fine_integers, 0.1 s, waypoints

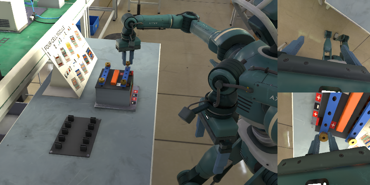R 416 -506 166, 1 -1 -100, 97 25 1, 24. L 328 257 330, 0 0 -100, 0 -100 0, 110. Base. Camera 600 699 824, -17 -81 -57, -98 17 4
41642,-50599,16578,19184,24680,-26,2433,32838,25659,32993,-31415,-23,-11,11000,0,0,0

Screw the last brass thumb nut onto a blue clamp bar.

41643,-50569,15747,19184,24686,-28,34,32835,25657,32993,-31420,-26,-13,11000,2,-2,1
